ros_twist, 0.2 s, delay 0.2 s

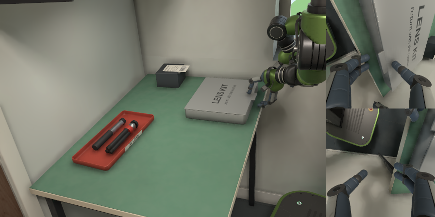R 282 -210 51, 15 8 -99, 88 44 17, 59, tips 0 -39 145, 12 38 146, -12 38 146. L 341 -63 43, 58 -10 -81, 79 -14 59, 49, tips 0 34 146, 12 -33 147, -12 -33 147. Base. Camera -73 1055 668, 54 -69 -48, -82 -57 -11

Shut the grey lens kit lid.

right_twist: {linear: {x: 0.000, y: 0.000, z: 0.000}, angular: {x: 0.00, y: 0.00, z: 0.00}}
right_gripper: {position: 0.060}
right_thumb: {thumb_x: 0.000, thumb_y: 0.000, thumb_z: 0.000}
right_index: {index_x: 0.000, index_y: 0.000, index_z: 0.000}
right_middle: {middle_x: 0.000, middle_y: 0.000, middle_z: 0.000}
left_twist: {linear: {x: -0.066, y: 0.095, z: 0.171}, angular: {x: 0.00, y: 0.00, z: 0.00}}
left_gripper: {position: 0.050}
left_thumb: {thumb_x: 0.000, thumb_y: 0.000, thumb_z: 0.000}
left_index: {index_x: 0.000, index_y: 0.000, index_z: 0.000}
left_middle: {middle_x: 0.000, middle_y: 0.000, middle_z: 0.000}
cmd_vel: {linear: {x: 0.000, y: 0.000}, angular: {z: 0.00}}
